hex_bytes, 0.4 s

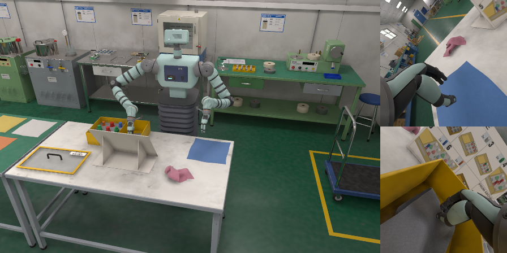R -441 1180 1876, 1 100 0, -17 0 -99, 0, tips 13 35 102, 18 47 105, 5 47 104. L 103 1070 1796, 0 100 0, 16 0 99, 40, tips 12 -13 104, 18 -66 105, 3 -66 105. Base. Camera 1232, 0 50 87, 100 -1 0

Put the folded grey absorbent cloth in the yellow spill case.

8018DC8CF800800800FFF80080080080080080080080080080080080080080080080F800800800800800800800800800800800800
